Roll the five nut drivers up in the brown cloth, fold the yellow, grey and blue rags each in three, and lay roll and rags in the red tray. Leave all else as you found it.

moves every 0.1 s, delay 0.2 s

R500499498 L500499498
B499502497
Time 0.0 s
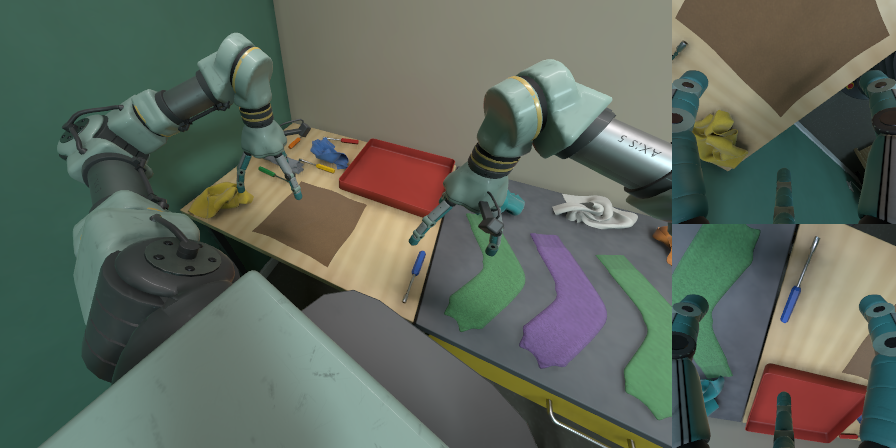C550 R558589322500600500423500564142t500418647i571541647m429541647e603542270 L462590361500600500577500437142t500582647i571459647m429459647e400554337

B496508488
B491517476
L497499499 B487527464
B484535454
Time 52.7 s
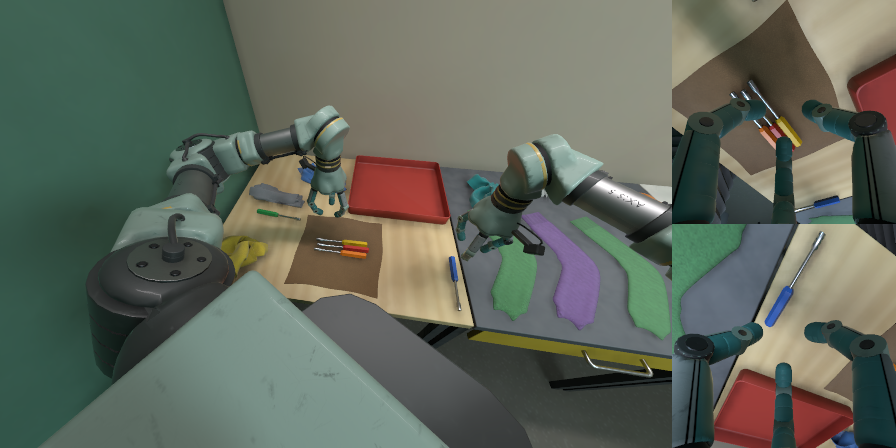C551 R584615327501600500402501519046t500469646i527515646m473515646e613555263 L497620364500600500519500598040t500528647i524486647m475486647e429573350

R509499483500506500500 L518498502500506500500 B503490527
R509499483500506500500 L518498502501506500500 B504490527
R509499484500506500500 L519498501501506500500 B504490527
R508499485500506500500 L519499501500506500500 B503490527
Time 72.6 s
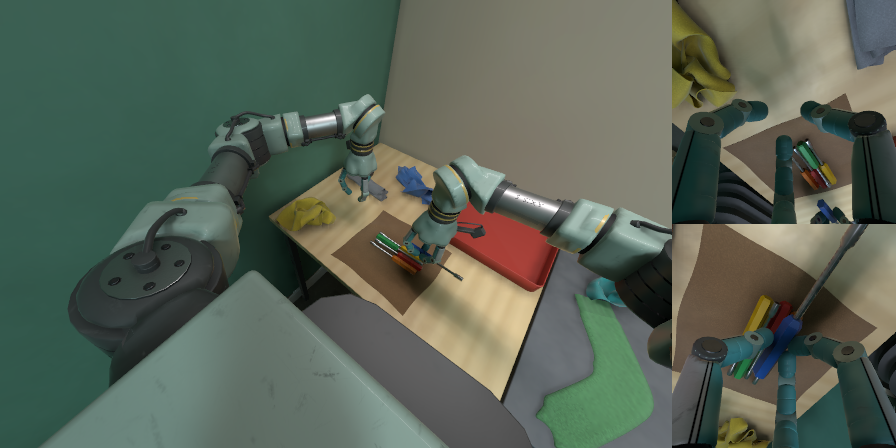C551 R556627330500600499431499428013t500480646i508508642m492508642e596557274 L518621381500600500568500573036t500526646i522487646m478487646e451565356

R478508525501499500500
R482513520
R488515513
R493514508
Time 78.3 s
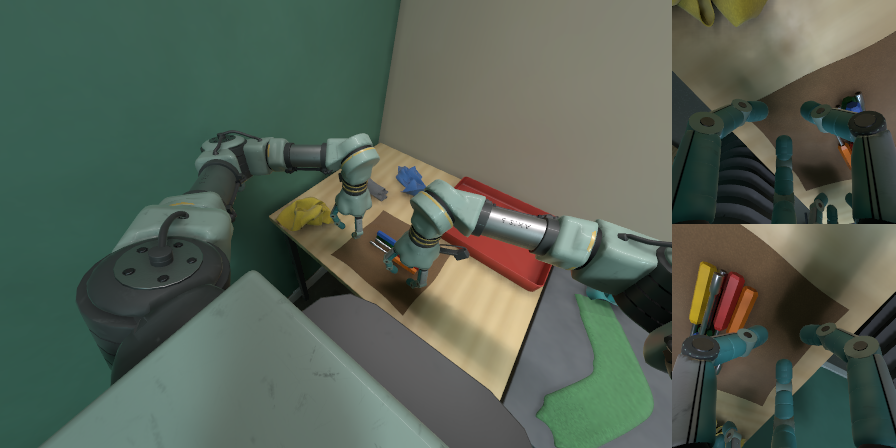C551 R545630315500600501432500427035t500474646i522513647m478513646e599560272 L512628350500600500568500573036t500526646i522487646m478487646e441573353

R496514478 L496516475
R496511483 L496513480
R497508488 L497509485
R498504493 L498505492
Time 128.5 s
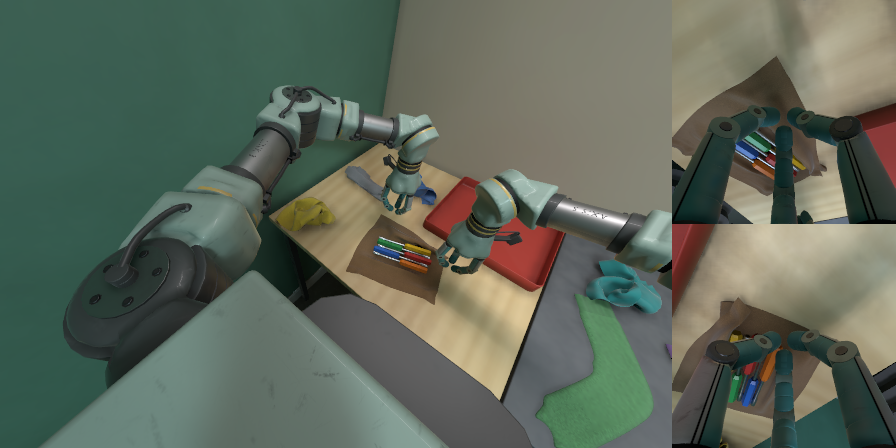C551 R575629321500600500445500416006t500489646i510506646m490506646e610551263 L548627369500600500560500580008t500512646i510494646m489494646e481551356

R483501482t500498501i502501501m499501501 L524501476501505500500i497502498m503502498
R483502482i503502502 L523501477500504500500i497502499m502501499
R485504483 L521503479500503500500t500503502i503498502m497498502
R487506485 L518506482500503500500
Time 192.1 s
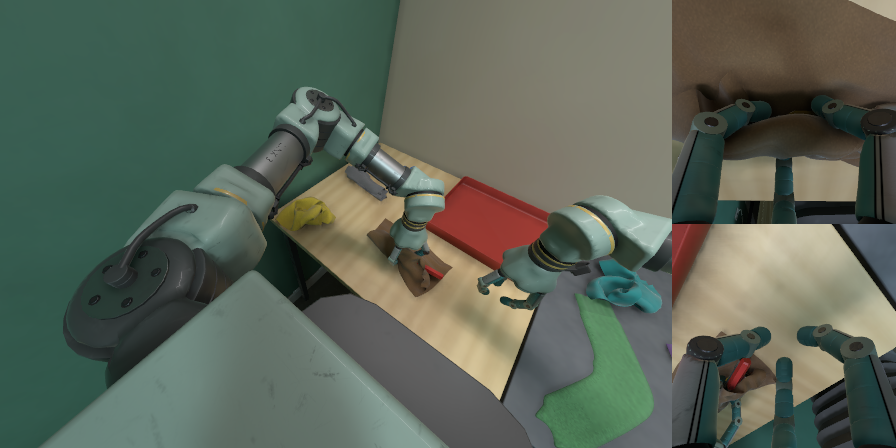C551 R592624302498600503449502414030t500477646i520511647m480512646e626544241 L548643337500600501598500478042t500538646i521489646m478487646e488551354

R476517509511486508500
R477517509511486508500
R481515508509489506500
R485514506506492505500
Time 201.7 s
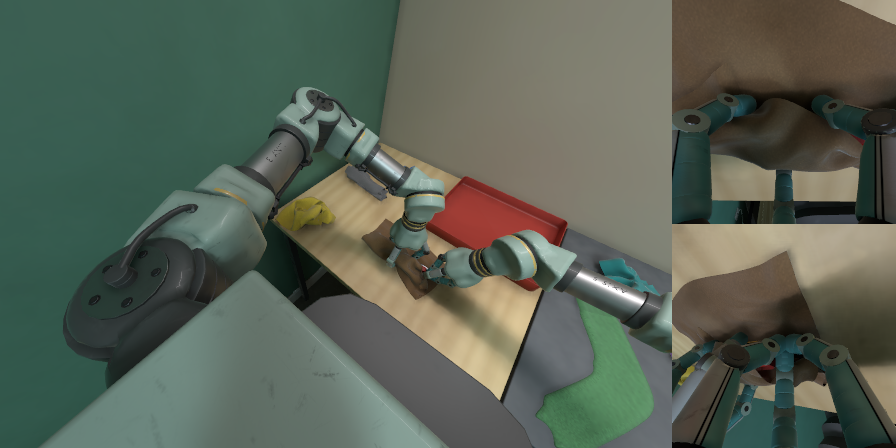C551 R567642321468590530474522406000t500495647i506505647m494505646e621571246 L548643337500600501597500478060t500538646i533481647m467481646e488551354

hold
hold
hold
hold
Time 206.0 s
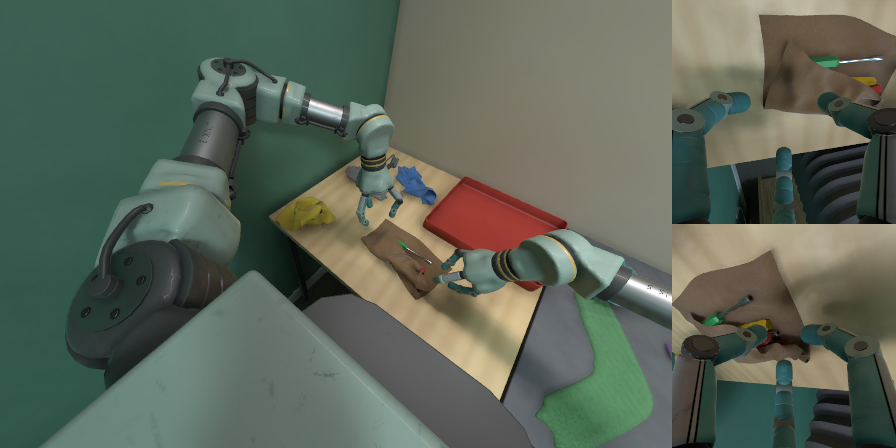C551 R571633314468590530474522406038t500473647i523514647m477514647e627563239 L529619357515598487596482479072t500544646i538478647m462478646e452540357

L501498498
hold
hold
hold
R500498498i499499500m501499500 L501499497500503500500t500504500i504498500m496498500
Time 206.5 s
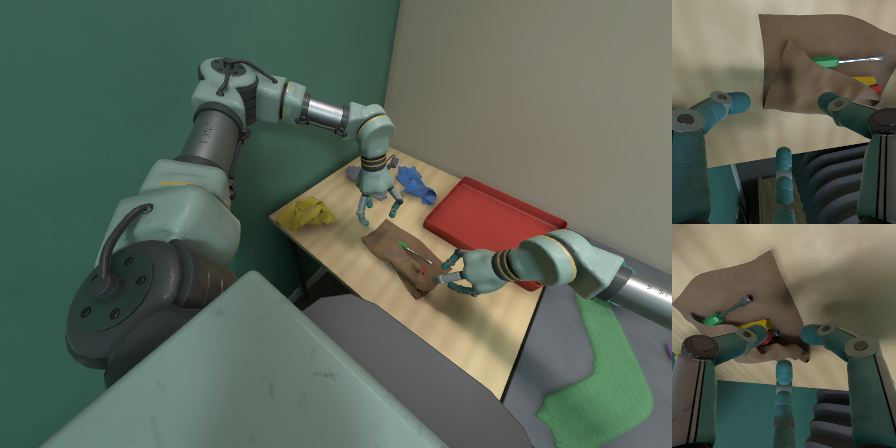C551 R571633314468590530474522406038t500473647i523514647m477514647e627563239 L529619357515598487596482479072t500544646i538478647m462478646e453540357

R501498497500500499500t500504499i495497498m505497498 L502500494500506501500t500513500i511494500m489494500
R502497495t500502500i499499500m502499500 L504501491501511502500t500520500i518490500m482490500
R502496494500499499500t500503499i496497498m504497498 L506502489502515502500t500525500i522487500m478487500
R502496493t500500501i501501501m499501501 L507502488502518502500t500523500i522487500m478487500
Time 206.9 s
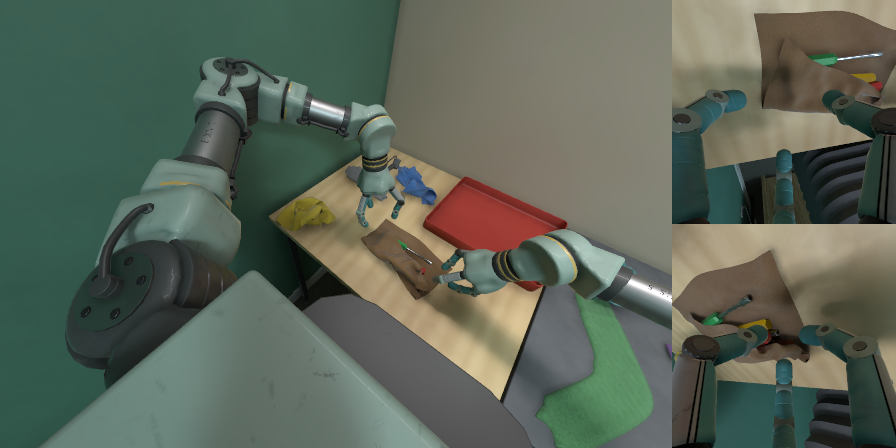C551 R571632314469590530474522406033t500475646i521512646m479512646e627563239 L530619356514598486595483474086t500552647i544475647m456475647e453540357

R502496493500498499500 L507502487502519503500t500514501i516491500m484491500
R503496493m498501501 L506502486502520503500t500507500i509495499
R503495493500498499500 L506502486502520503500t500506500
R503495493500499499500 L506503486502520502500t500504499
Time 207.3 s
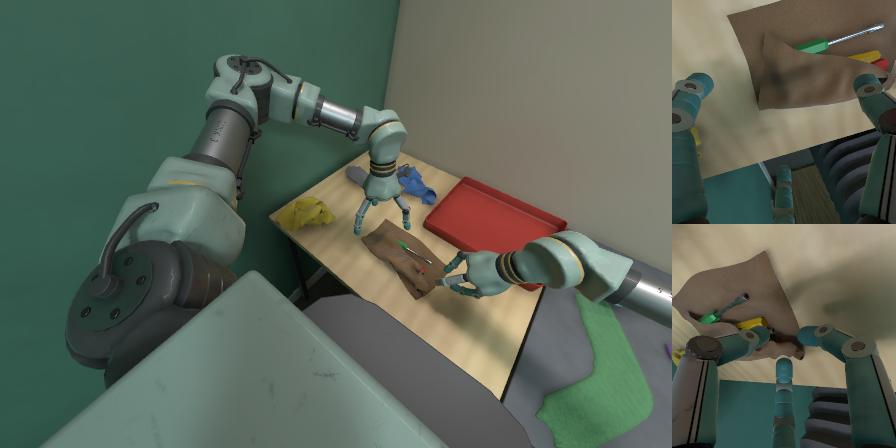C551 R572631312469590529476522406033t500475647i521512646m479512646e628562237 L532620352508599486588487454142t500577647i569460647m431460647e459539357

R502495492500499499500 L507503486502520502500t500502500
R502496493500499499500 L507503487502519503500t500499500
R502496493500499499500 L506502487502519503500
R503496493500498499500 L507502487502519503500
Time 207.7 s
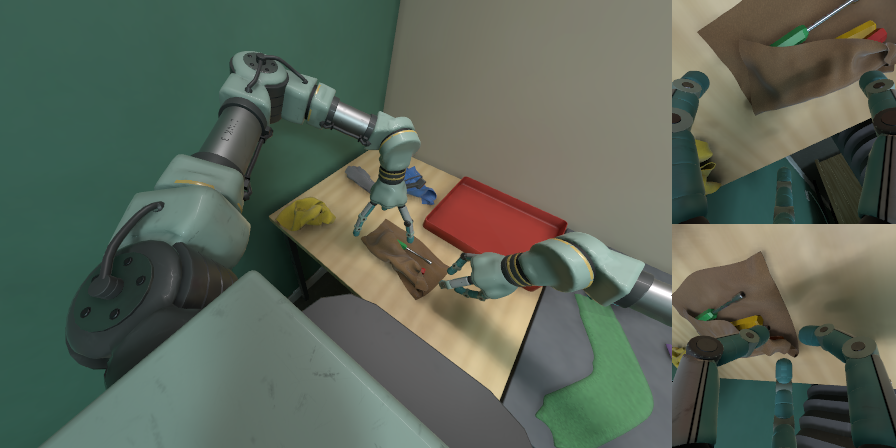C551 R573630310470591529477522405033t500475647i521513647m478512647e629561236 L534622347501599487574490433142t500582647i570460646m430460647e466538357

R503496493 L507503486501520502500
R502496493500498499500 L508504486501520502500
R502496493 L509507485501520502500
R502495494500498499500 L512511485501518501500
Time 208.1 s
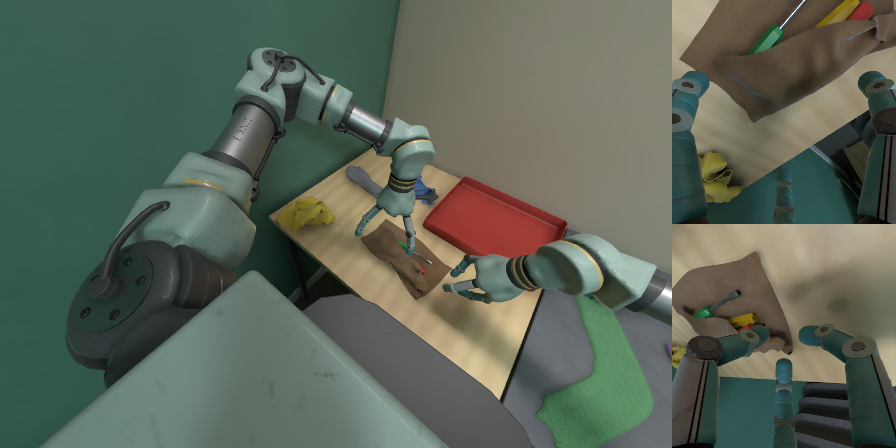C551 R574629308470591528479523405033t500475647i521513647m478512647e630560234 L536623343495599489555494417142t500581647i570460646m430460647e473537356

R502495494 L515516485500516500500
R501496495500499499500 L515520487500512500500
R501497495500499499500 L512522490500509499500
L507519494500505499500
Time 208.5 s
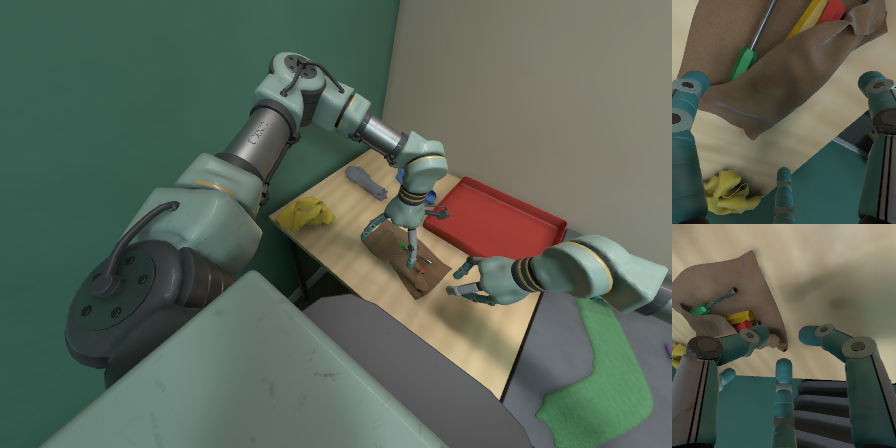C551 R575628306470591528481523404033t500475647i521513647m478512647e630558233 L541628338492599491536495407142t500581647i570460646m430460647e482539355

R500497497 L502514497
R499498498 L500507499
L499502499500500500500
hold
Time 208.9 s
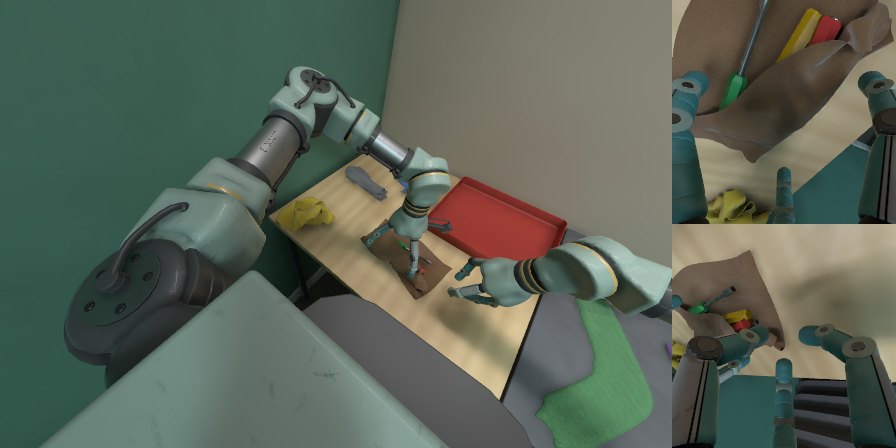C551 R576627305471592527482523404033t500475647i521513647m478512647e630558232 L543635336492599492530495405142t500581647i570460646m430460647e487543354

L499499499
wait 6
R499499500 L499499500
hold
hold
hold
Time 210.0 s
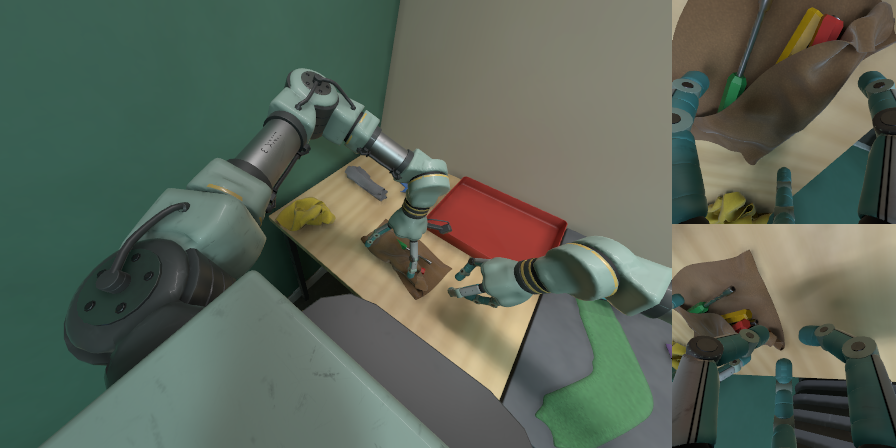C551 R576628305471592527482523404033t500475647i521513647m478512647e631558232 L543635337491599492530495405142t500581647i570460646m430460647e487544354

L499501498
L499504498
L498507497
L498508497
L499508497
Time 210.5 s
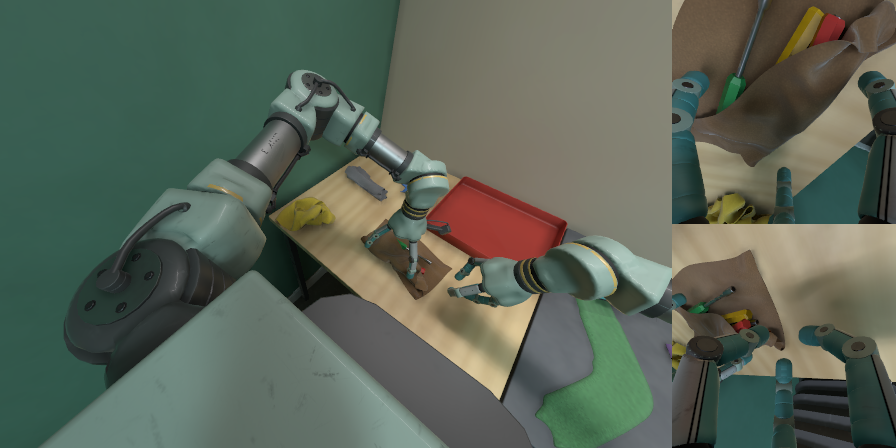C551 R576628305471592527482523404033t500475647i521513647m478512647e631558232 L543636336491599492530495405142t500581647i570460646m430460647e487545354

L499507496e504504499
L497506496501500499500e504503499
L495505494502500498500
L494504493504500497500
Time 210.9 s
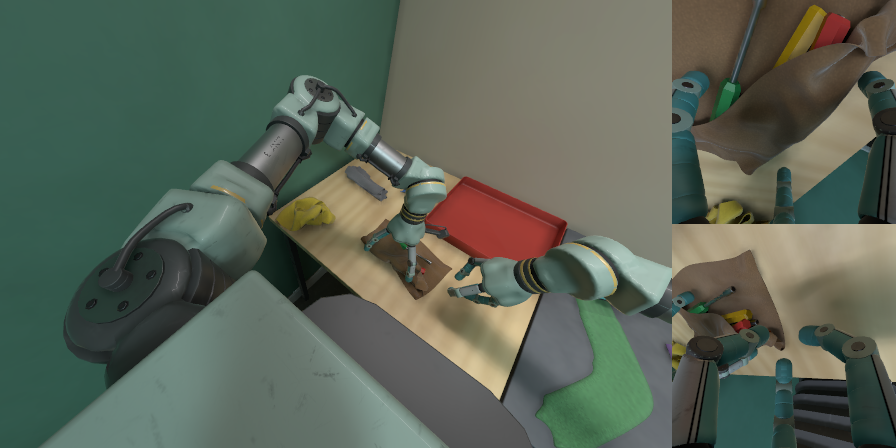C551 R576628305471592527482523404033t500475647i521513647m478512647e631558232 L543640336491599492530495405142t500581647i570460646m430460647e488547354

L494504492504500496500
L493503492504500496500
L493503493504500496500
L493502493504500496500
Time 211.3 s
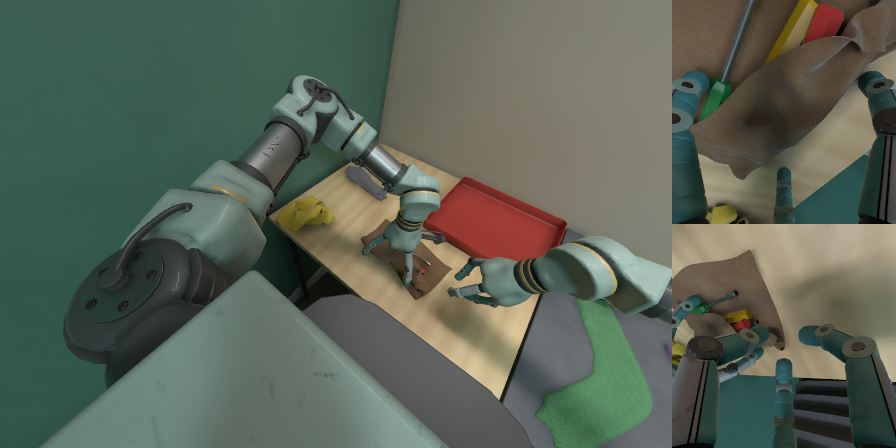C551 R576628305471592527482523404033t500475647i521513647m478512647e631558232 L542642333495600496530498404142t500581647i570459646m430460647e487547355

L495502493503500497500
hold
hold
L499499499
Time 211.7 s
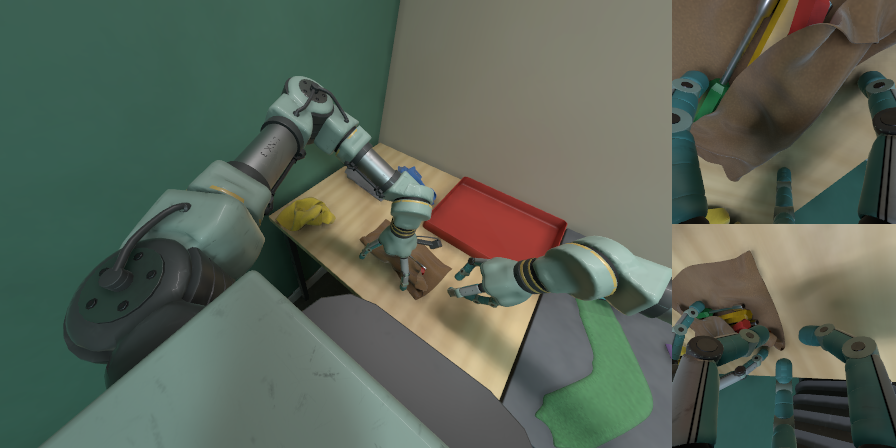C551 R576628305471592527482523404033t500475647i521513647m478512647e631558232 L540643331499600500530501404142t500581647i571459646m430460647e485547355

Li499500501
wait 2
L500499500t500496500m503502500
L500499502t500488500i499500500m510506500
L500499503i500501500
L500499503t500491499i500500499m509505499
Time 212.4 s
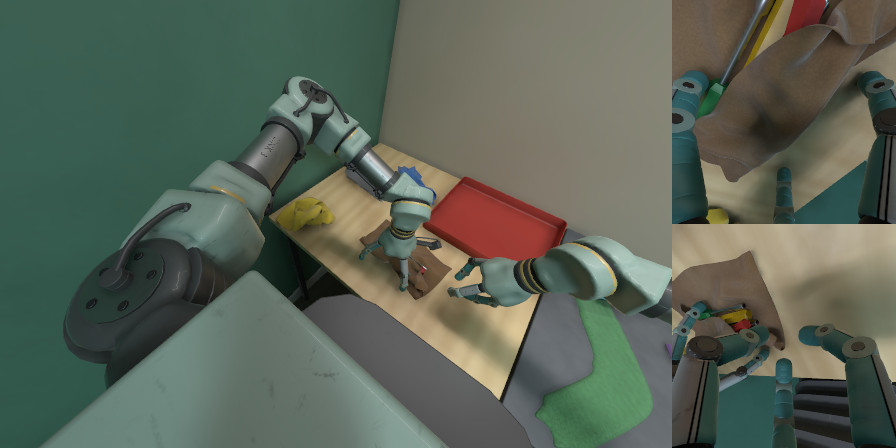C551 R576628305471592527482523404033t500475647i521513647m478512647e631558232 L540643331500600500529501404142t500580647i571459647m431460647e485547355

L501499503t500494500i501500500m509505500
L501498503t500495500m509505500
L501498503t500496500m504502500
L501498503t500496500m503502500
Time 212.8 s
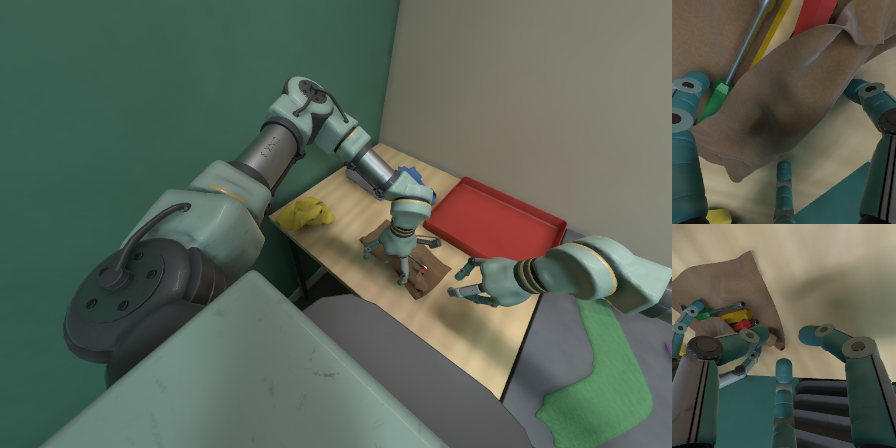C551 R576628305471592527482523404033t500475647i521513647m478512647e631558232 L540643333499600500529501404127t500567647i570460646m443467647e484547355

L501499503t500495500m502501500
L500499503t500499500i499500500m500500499
L500499503t500503500i493504502m505503500
L500499503i497501500m501500500
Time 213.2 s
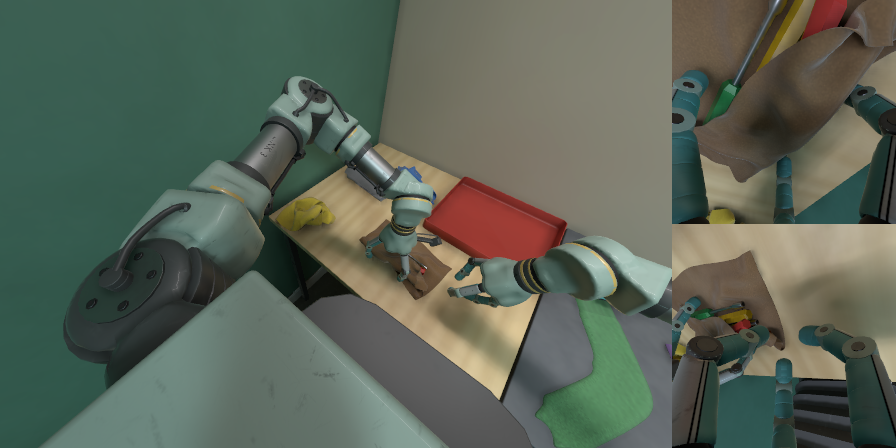C551 R576628305471592527482523404033t500475647i521513647m478512647e631558232 L541643334499600500529501404119t500561647i571459647m448470647e484547355

L501499503t500501499i491505499
L501499503t500499500i492504499
L501498503t500498500i492505499
L500498503i491505500
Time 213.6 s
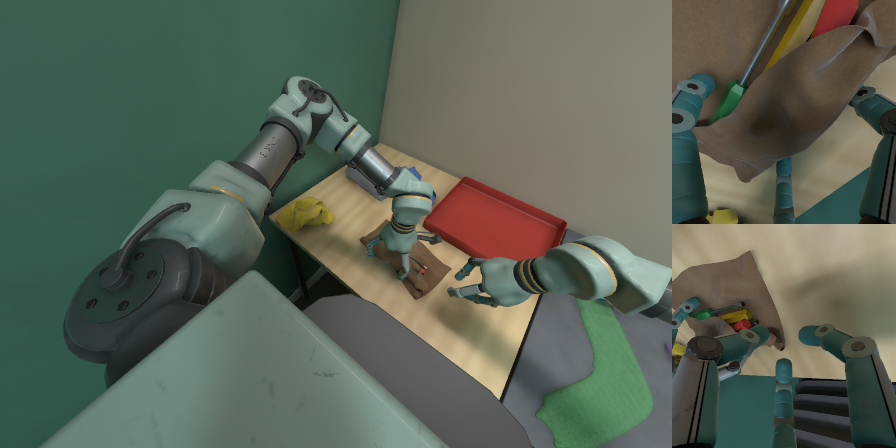C551 R576628305471592527482523404033t500475647i521513647m478512647e631558232 L541643335499600500530500404115t500564647i565462648m450471647e484547355

Lt500498500i491505500
Lt500498500i496502500
Lt500497500i496502500
L500499499t500500501i499501500m502501500
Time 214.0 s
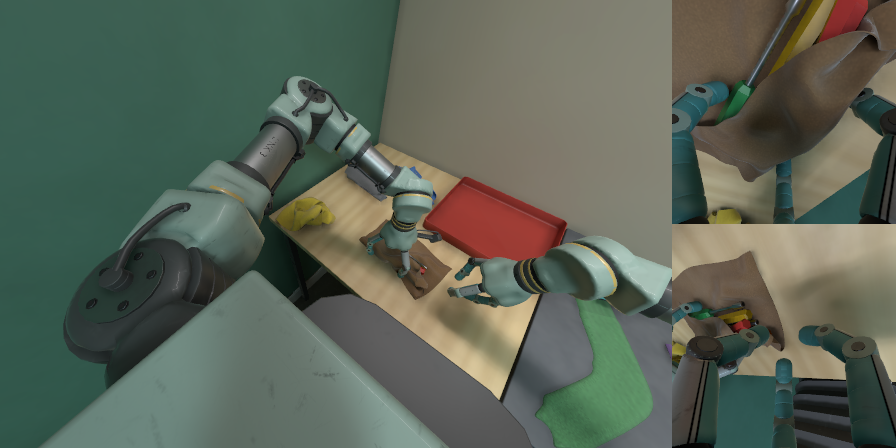C551 R576628305471592527482523404033t500475647i521513647m478512647e631558232 L541643337499600500529500404106t500562647i554469647m450471647e484547355

Lt500496500i493504500m507504500
Lt500492500i489507500m512507499
Lt500490500i487508500m513508499
Lt500494500i493504500m507504500
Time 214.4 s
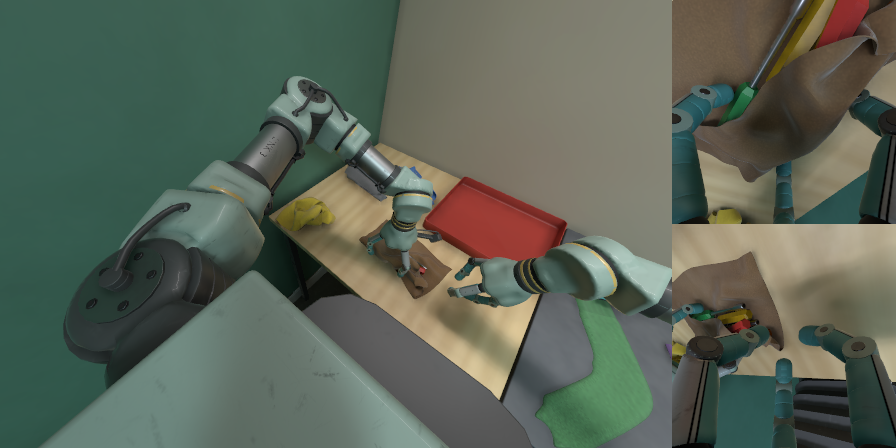C551 R576628305471592527482523404033t500475647i521513647m478512647e631558232 L541643337499600500529501404101t500560647i551470647m452472647e484547355

Lt500495500i494503500m504502500
hold
Lt500496500
Lt500497500
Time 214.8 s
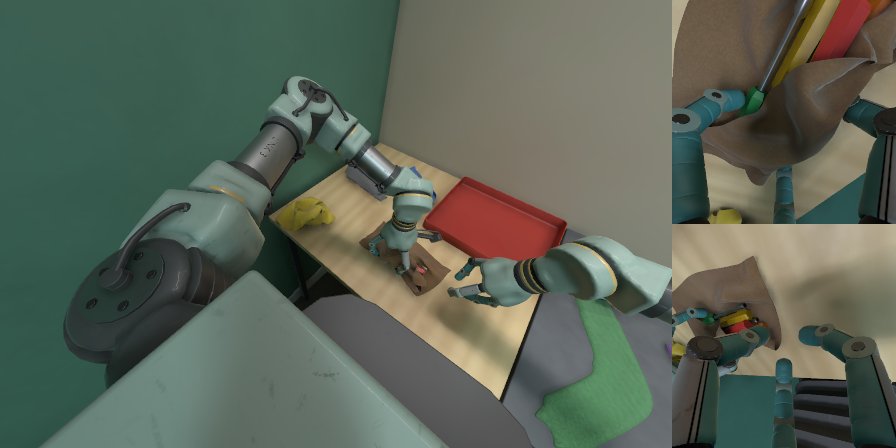C551 R576628305471592527482523404033t500475647i521513647m478512647e631558232 L541643337499600500529501404081t500552647i542475647m462478646e484547355

hold
hold
hold
hold
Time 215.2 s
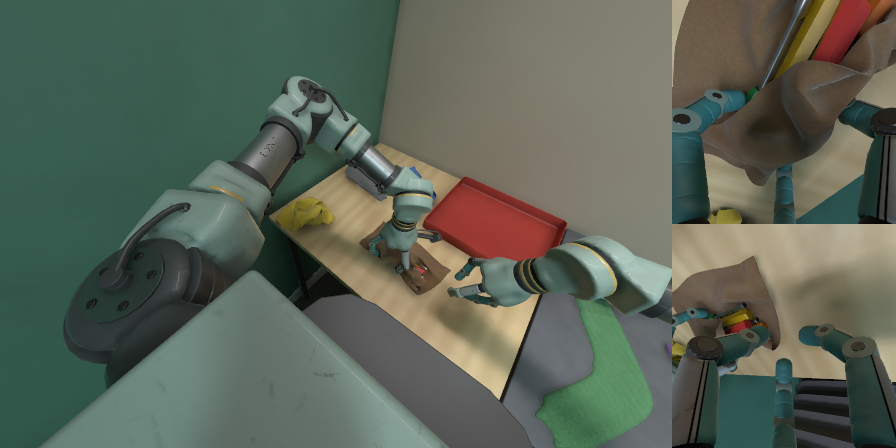C551 R576628305471592527482523404033t500475647i521513647m478512647e631558232 L541643337499600500529501404078t500549647i542476647m462479646e484547355

Li498502499
hold
hold
Li498501500
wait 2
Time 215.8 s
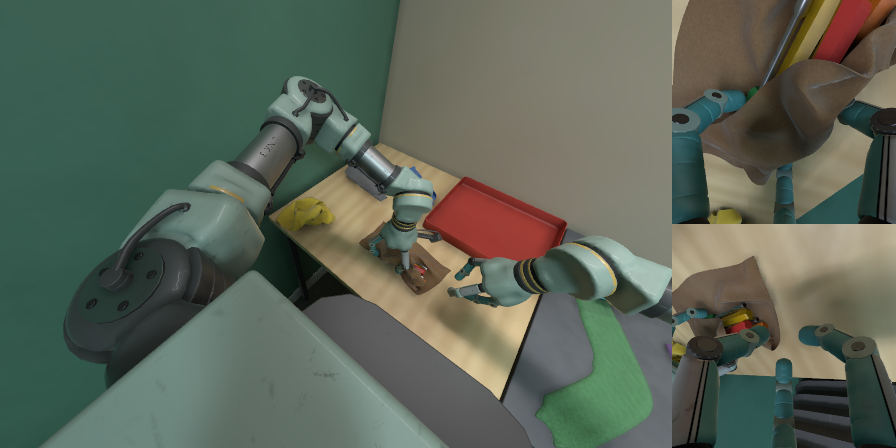C551 R576628305471592527482523404033t500475647i521513647m478512647e631558232 L541643337499600500529501404077t500548647i541476646m463479646e484547355

hold
hold
hold
hold
